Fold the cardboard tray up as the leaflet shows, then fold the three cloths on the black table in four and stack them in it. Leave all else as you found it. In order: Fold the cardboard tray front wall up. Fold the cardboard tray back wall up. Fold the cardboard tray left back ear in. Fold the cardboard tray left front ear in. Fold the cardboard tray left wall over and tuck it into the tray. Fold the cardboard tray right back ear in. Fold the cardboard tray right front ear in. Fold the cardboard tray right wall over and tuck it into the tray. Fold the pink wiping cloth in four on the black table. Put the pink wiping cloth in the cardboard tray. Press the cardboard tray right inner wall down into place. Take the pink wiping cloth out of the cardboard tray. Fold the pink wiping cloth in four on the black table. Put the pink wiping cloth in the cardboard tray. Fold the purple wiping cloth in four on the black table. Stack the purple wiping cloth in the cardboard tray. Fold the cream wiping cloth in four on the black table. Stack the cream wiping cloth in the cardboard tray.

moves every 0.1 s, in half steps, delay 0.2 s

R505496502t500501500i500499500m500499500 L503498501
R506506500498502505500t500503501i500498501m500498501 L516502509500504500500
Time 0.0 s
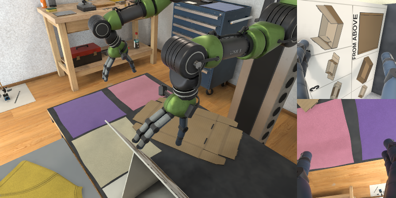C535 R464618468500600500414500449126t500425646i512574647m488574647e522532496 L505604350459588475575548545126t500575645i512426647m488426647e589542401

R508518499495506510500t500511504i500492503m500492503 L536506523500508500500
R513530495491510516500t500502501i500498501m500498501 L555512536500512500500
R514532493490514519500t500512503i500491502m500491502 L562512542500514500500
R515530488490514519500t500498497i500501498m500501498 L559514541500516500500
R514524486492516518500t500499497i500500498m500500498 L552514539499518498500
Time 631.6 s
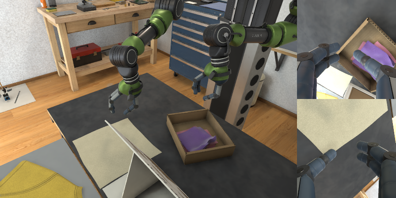C535 R467635420459591492411458482037t500472646i512526647m488527647e518549491 L549617426472594521568535435024t500521645i512481646m488480646e637556448

R498530505499482503500
R498528501500488500500
R501530502500490500500
R502528499500490500500
R502526499500492500500
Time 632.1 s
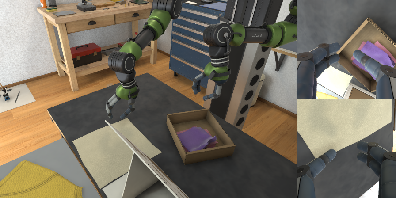C535 R464642421459590483417456465037t500472646i512526647m488527647e516548490 L549617426472594521568535435024t500521645i512481646m488480646e637556448

R503516501
R503506501
hold
hold
hold
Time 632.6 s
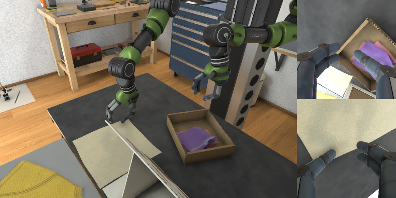C535 R464647421461590481419456461037t500472646i512526647m488527647e513545487 L549617426472594521568535435024t500521645i512481646m488480646e637556448

R501504502
R501506502
R501508502
R501508502
hold
hold
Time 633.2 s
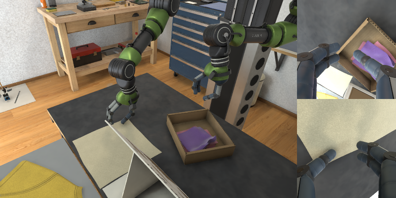C535 R464648421461590481419456461037t500473645i512526647m488527647e513544486 L549617426472594521568535435024t500521645i512481646m488480646e637556448

hold
Rt500497501
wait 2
R500502506t500496501
R499502509
R497502516t500496501
R497502522
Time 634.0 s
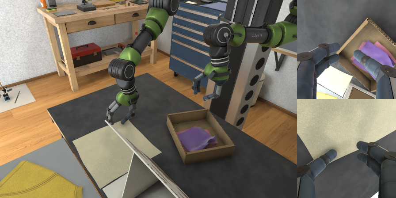C535 R464648421461590481419457461036t500474645i512526647m488527647e512544485 L549617426472594521568535435024t500521645i512481646m488480646e637556448

R496502531t500495501
R494502538
R493502545
R492504550t500495501
R492504554
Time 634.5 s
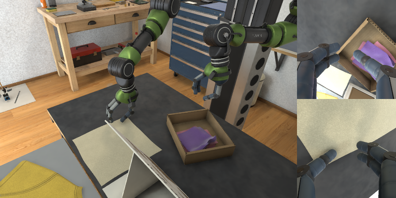C535 R463648425461590481419457461036t500473645i512526647m488527647e514547490 L549617426472594521568535435024t500521645i512481646m488480646e637556448

R491504558
R491504563
R491504565t500495501
R492504567
R494504566
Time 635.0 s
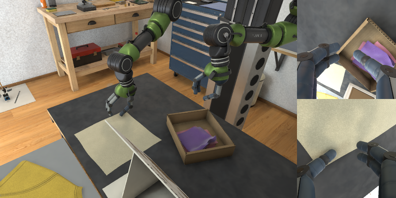C535 R461648435461590481419457461037t500473645i512526647m488527647e517553500 L549617426472594521568535435024t500521645i512481646m488480646e637556448

R496504565
R498504565
R499504564
R503504561t500495501
R506504559
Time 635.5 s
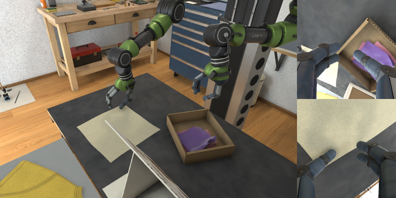C535 R459648448461590481419457461037t500472645i512526647m488527647e522558510 L549617426472594521568535435024t500521645i512481646m488480646e637556448

R512502557
R517504560
R523504560t500494502
R527504563
R531504563
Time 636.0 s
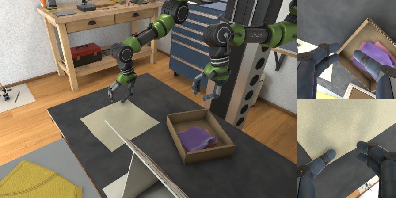C535 R461648460461590481419457461037t500472645i512526647m488527647e528561519 L549617426472594521568535435024t500521645i512481646m488480646e637556448

R535504564t500494501
R534504560
R526504544
hold
Rt500494501
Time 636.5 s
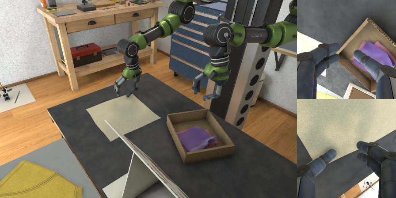C535 R467648472461590481419457461037t500472646i512526647m488527647e538563528 L549617426472594521568535435024t500521645i512481646m488480646e637556448

hold
hold
R512504523 L492500507501492502500
R522504543 L486502514503484503500
R530504559 L479504518504476505500
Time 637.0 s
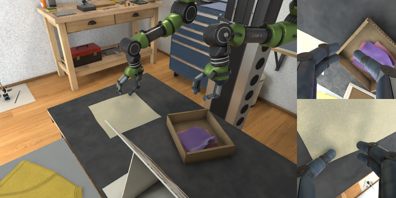C535 R468648475461590481419457461037t500472646i512526647m488527647e540563530 L549617426472594521568535435024t500521645i512481646m488480646e637556448

R531504563 L476506521505474507500
R530504561 L474506522505474507500
R532502559 L471508521506474506500
R531502557 L469508522506474506500
R532504554 L468510522506474506500
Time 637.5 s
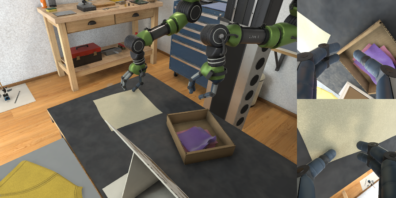C535 R473648485461590481419457461037t500472646i512526647m488527647e548563536 L545618429465592518576539447024t500521645i512481646m488480646e635557445

R532504554t500495500 L468510524505476507500
R535504556 L468512524505476507500
R536502559 L466512525505476507500
R538502559 L464512525506474506500
R538502559t500496501 L463514526503474501500
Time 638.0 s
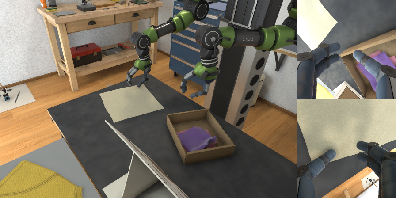C535 R479648497461590481419457461038t500471645i512526647m488527647e558562541 L538620434458590514582544464024t500521645i512481646m488480646e632558442

R537504555 L459514527501474497500i500499500
R535504549t500497501 L456516531500474494500
R530502542 L452518532500472494500
R523502534 L449522535500472494500
R517502524 L450522533502474493500
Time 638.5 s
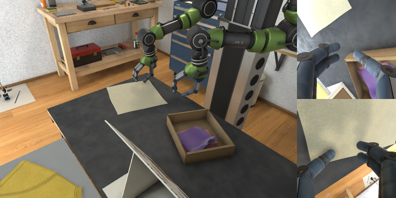C535 R487648508461590481419456461038t500471645i512526647m488527647e569560543 L529623439455589507587545481024t500521645i512480646m488480646e625560438

R510502516t500497501 L466514523
L483506512501492497500
R503502503
hold
Rt500497501
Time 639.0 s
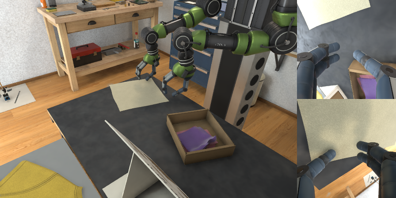C535 R490648513461590481419457461038t500472645i512526647m488527647e573558543 L520627445458591500591541496024t500521645i512480646m488480646e613563437

hold
hold
L499500498
L499502498
hold
hold
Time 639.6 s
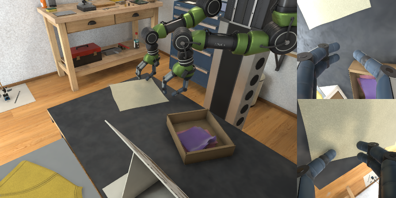C535 R490648513461590481419457461037t500472646i512526647m488527647e573558543 L520627445458591500591542496024t500521645i512480646m488480646e613563437

hold
R501496502t500497501 L483508512499490498500m500499500
R500488500501500497500t500499501i500499500m500499500 L466516523501482496500
R500482500502500495500t500501500 L452524532500476494500
R497480499502500495500 L450524533499474492500t500501500i500499500
R495486498504500492500t500506498i500496499m500496499 L451526530499474492500
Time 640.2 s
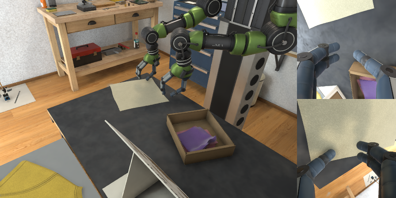C535 R490647513461590481419457461039t500470646i512526647m488527647e573558543 L518628446459591498591541500024t500521645i512480646m488480646e610563437

R495492498503502490500t500502500i500499500m500499500 L454524527500474494500
R492496496505504490500t500505499i500497499m500497499 L459524523502478493500
R490498495504504488500t500500501i500499500m500501500 L463522522503484490500
R485498493505504490500m500499500 L465522521504490488500
R480500492504504488500t500499500i500501500m500501500 L466522518504492488500
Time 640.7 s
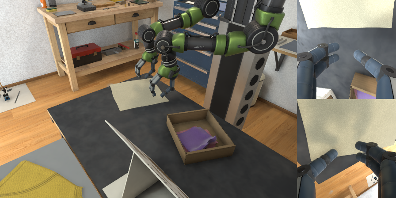C535 R489645513466593484416463461032t500475645i512524646m488524646e570559542 L507634452466593490592536517026t500522645i512479646m488479646e594563440

R478502491504504488500t500501500i500500501m500499501 L466522518504490488500
R475502490504504488500m500501500 L468522518504490488500
R473502489507504489500t500505499i500497500m500498500 L470522517504490488500
R470500487507504489500t500501500i500498500 L471524515504490488500
R467502486505504490500t500504499i500496499m500497500 L473524514504490488500
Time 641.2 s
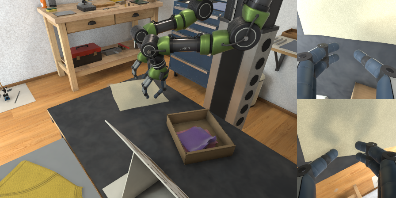C535 R485645511474596488412472462031t500476646i512524647m488524647e561562539 L500639456475596490593527526026t500522645i512479646m488479646e580561442

R465502485504504488500t500499500i500499500 L475524513505490490500
R460504484504504488500 L476522511505492490500
R460504484505504490500t500499500 L480522509503492490500
R473504490504502492500 L485514505502494493500
hold
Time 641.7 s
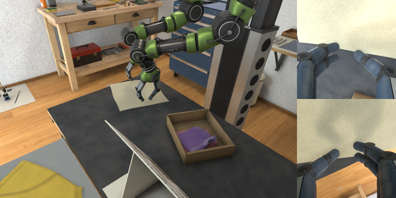C535 R477646508482598493409481464026t500478645i512521647m488521646e549563535 L494645459484598492593517533026t500522645i512479646m488479646e566557444

R499498498
hold
hold
hold
hold
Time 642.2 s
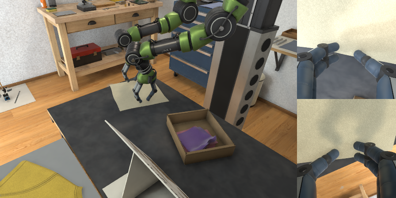C535 R474646507486599495408485465026t500478645i512521647m488521646e543564533 L492647460488599492592514536026t500522645i512479646m488479646e560554445

hold
R501500497
hold
R504500499
hold
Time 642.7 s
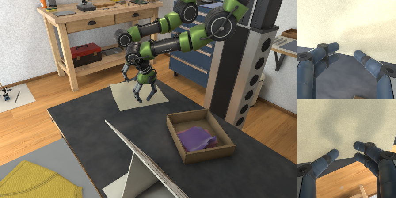C535 R473647507486599495408485465026t500478645i512521647m488521646e543564533 L491647460488599492592514536026t500522645i512479646m488479646e560554445

hold
R503504501501502497500t500499500i500502500m500502500 L502504499502500495500t500501500i500499500m500498500
R501508504504502492500t500497500i500503500m500503500 L500508500504502492500t500503500i500497500m500497500
R501512504504502488500 L500512500505502490500
R499512504504502488500t500496500i500503500m500503500 L498512501505502490500t500503500i500497500m500496500
R502514506504502488500 L500512500504502488500t500502500i500498500
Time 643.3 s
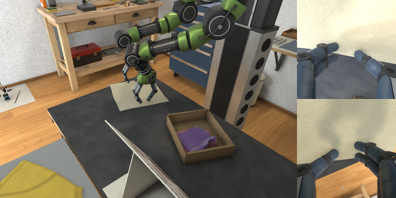C535 R474648507488599496407487465029t500476645i512523647m488523646e542563532 L492648460491599494593511535029t500524645i512477646m488477646e558553445

R501512504505502490500 L501510502502502489500m500498500
R503508503 L503506501502502493500
hold
R504498501499500498500
hold
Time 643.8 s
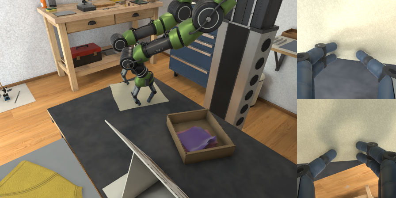C535 R474651508496600499406496466035t500473645i512525647m488525646e536563530 L491650460498600496594503534034t500526645i512475646m488474646e548547446

hold
hold
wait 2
L504498499
hold
hold
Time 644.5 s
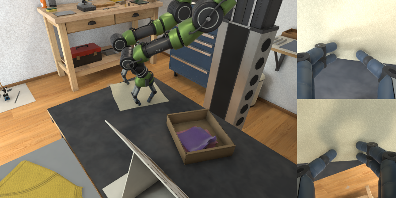C535 R474650508496600498406496466035t500473645i512525647m488525646e536563530 L491650460498600496594503534034t500526645i512475646m488474646e548547446

hold
R502500499t500498500i500502499m500502500 Lt500502500i500498500m500498500
R502502499 L502502499
R502504499t500497500i500504500m500504500 L502504499t500504500i500496500m500497500
R502506499 L504508499
R502508499t500496501i500504501m500503500 L504510501t500505500i500497500m500497500
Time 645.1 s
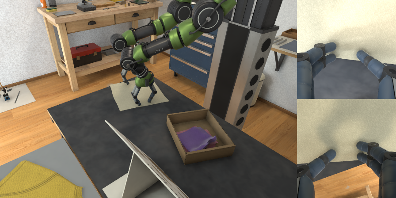C535 R474651508496600498406496466037t500472645i512526646m488527646e535563530 L491651460498600496594503534037t500528645i512473647m488473646e548547446

Rt500495501i500502500m500502500 Li500498500
R504506499t500502501i500496500m500496500 Lt500498501i500504500m500504500
Rt500503501i500495500 L504506499
Rt500503501i500495500m500495500 Li500504500
Rt500503501i500495500m500495500 Lt500497501i500505500m500505500
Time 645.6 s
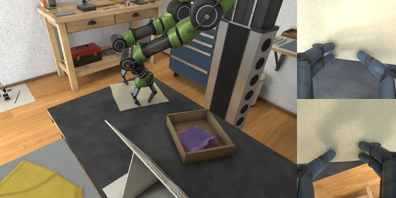C535 R474651508497600499406497466039t500472645i512528647m488528647e534563530 L491651460498600497594503534038t500527644i512472646m488472646e546545446

R500504500t500504501i500495500m500495500 L502506499t500497501i500505500m500505500
Ri500495500m500495500 Lt500496500
Rt500504500i500495500m500495500 Lt500496500i500505500m500505500
Rt500505500i500495500m500495500 Lt500496500i500505500m500505500
Ri500495500m500495500 L499504498
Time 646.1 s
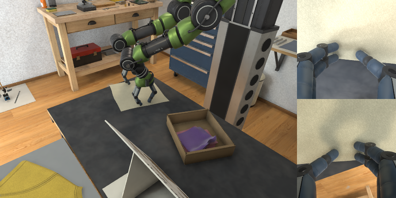C535 R474651508497600499406497466026t500477645i512521647m488521646e535563530 L492651460499600497594502534030t500525645i512478646m488479646e546545446

Rt500504500i500495500m500495500 Lt500496500i500505500m500505500
Rt500503501i500495500m500495500 Li500505500m500505500
Rt500503501i500495500m500495500 L502506499t500496500i500505500
R502504499t500503501i500495500m500495500 Lt500501500i500505500m500505500
R502506499t500504501i500495500m500495500 Li500505500m500505500
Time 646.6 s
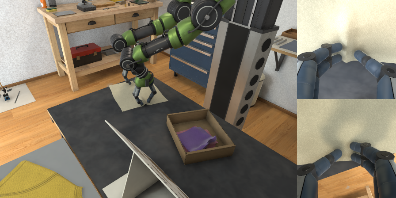C535 R474651508497600499406497466013t500484645i512514647m488514647e535563530 L492651460499600497594502534020t500522645i512485646m488486646e546546446

Rt500504501i500495500m500495500 Li500505500m500505500
Rt500504501i500494500m500495500 Li500504500m500505500
Rt500504501i500494500m500494500 Lt500502501i500504500m500505500
Rt500504500i500494499m500494499 Li500504500m500505500
R503506501t500499500i500494499m500493499 L504508499i500504500m500505500
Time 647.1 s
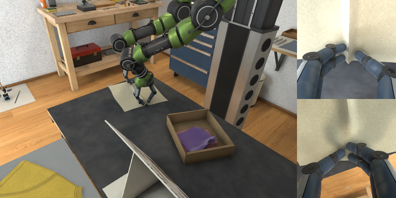C535 R474651508497600499406496466000t500490645i512507647m488508647e535563530 L491651460498600497594503534014t500523645i512492646m488493646e546546446

Rt500501500i500497499m500495499 Li500504500m500505500
Rt500505498i500496498m500495498 L504506499i500504501
R505506502t500509497i500494497m500494497 Li500504501
Rt500510496i500492496m500493496 Lt500499500i500500499
Lt500495499i500502498m500504498
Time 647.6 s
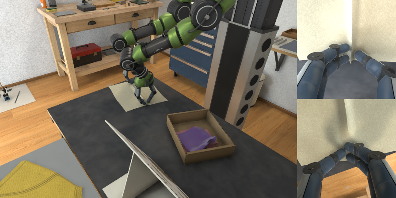C535 R474651508496600498406496466000t500491646i512504647m488506647e535563530 L491651460498600497594503534008t500523645i512498646m488499646e546545446

Lt500492498i500503498m500506497
hold
R502504499
L502504499t500497500
R502506499
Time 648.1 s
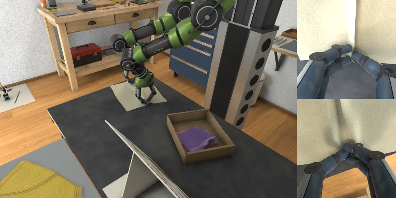C535 R474651508496600498406496466000t500494644i512502646m488503645e535563530 L492651460498600497594503534000t500518643i512501644m488504644e546546446

L502506499i500502500
Li500502499
hold
Lt500497499i500502499
hold
L502504499
Lt500497500
R503504501 L502506499
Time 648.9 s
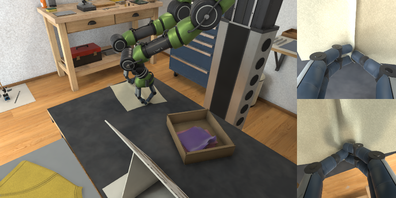C535 R474651508496600498406496466000t500494644i512502646m488503645e535563530 L492651460498600497594503534000t500517643i512502644m488504644e546545446

hold
hold
R502506499
hold
hold
hold
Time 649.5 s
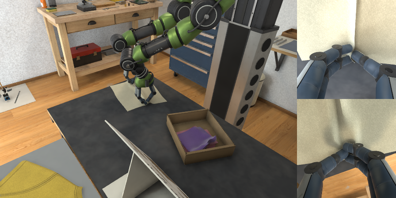C535 R474651508496600498406496466000t500494644i512502646m488503645e535563530 L492651460498600497594503534000t500517643i512502644m488504644e546545446

R503498501499498503500t500511495i500491496m500492497 L502504499t500492498i500505498m500506498
R503490501499496504500t500516491i500487493m500488494 L504502499499498504500t500487495i500509495m500510495
R503482501498494507500 L504500499500496506500t500486495i500510495
R504478501499494509500i500488494 L504498499
R504478501497494510500t500509495i500493496m500494496 L504494499500496506500
R504480499497496510500t500499500i500502500m500502500 L504490501500498506500
R499482498496496508500t500487502i500514501m500514501 L506486500501498508500i500510495
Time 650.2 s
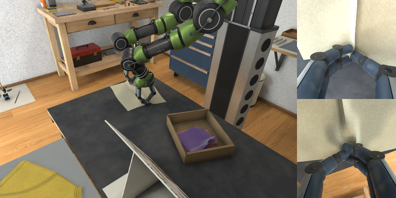C535 R474649508493600497407493464000t500497643i512501645m488501645e538563531 L491651460497600497593504535000t500516643i512503644m488505644e549548446

R499486498496498508500t500493502i500508501m500508501 L504484501501498508500
R499492498498498505500t500486502i500514501m500514501 L504484499498498507500
Rt500495501i500506501m500505501 L502482499498498507500
Rt500490500i500511500m500510500 L504482501498498505500
R499498498500498500500t500497500i500504500m500504500 L504484501498498505500
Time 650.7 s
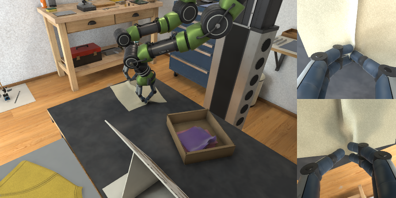C535 R473646508488599495409486462007t500487645i512511646m488512646e542564532 L492648460492600497592509537000t500515643i512503644m488505644e557552445

Rt500492500i500509500m500509500 L504484501498498505500
Rt500496500i500504500m500504500 L504484501498498505500
R502500499500498500500t500492500i500508500m500508500 L504484501498498505500
L504484501498500507500
L504490501499500504500
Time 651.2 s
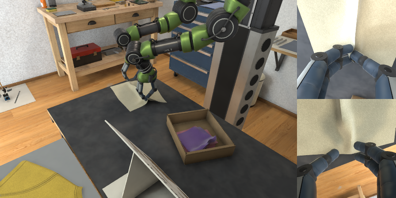C535 R473645508487599495409486461029t500476646i512523647m488522646e542564532 L492645460488599495591513538000t500515643i512503644m488505644e562555444

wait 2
L502498499
hold
R502500499t500499500i500501500m500501500 L502498499
R503504497501500497500
R502510495504500492500t500498500i500502500m500502500
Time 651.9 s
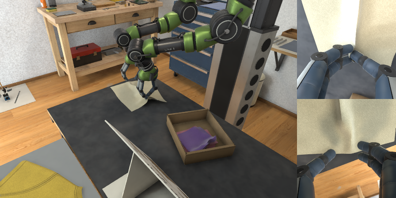C535 R473646508488599494409486460040t500471646i512528647m488528646e542564532 L492643460485599494591516538000t500515643i512503644m488505644e565556444

R504514494505500490500
R502516495507500489500t500498500i500502500m500502500
R502518495506500487500
R502518495504500488500
hold
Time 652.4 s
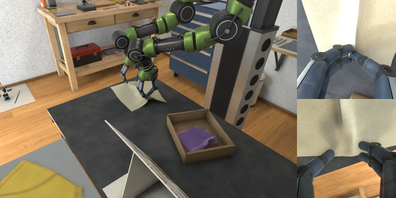C535 R473648507492600497409492460044t500469646i512530647m488530646e538563531 L492643460485599494591516538000t500515643i512503644m488505644e565556444

hold
R504500499
hold
hold
hold
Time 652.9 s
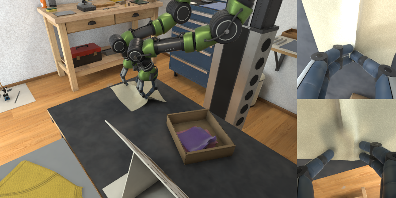C535 R473650506498600499409498460045t500468646i512531647m488531646e534563529 L492643460485599494591516538000t500515643i512503644m488505644e565556444

hold
R502500499t500497500i500502500m500502500
R502502499
R502504499t500496500i500502500m500502500
R502506499
Rt500495500i500502500m500502500
Ri500502500m500502500
R504506501t500494500i500503500m500503500
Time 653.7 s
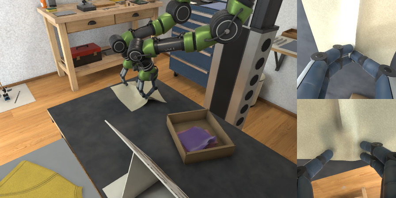C535 R473651506498600499409498459049t500466645i512532647m488532646e533563529 L492643460485599494591516538000t500515643i512503644m488505644e565556444

Rt500494501
Rt500503501i500495500m500495500
Ri500495500m500495500
R505506502501500502500i500495500
Rt500505500i500495500m500495500
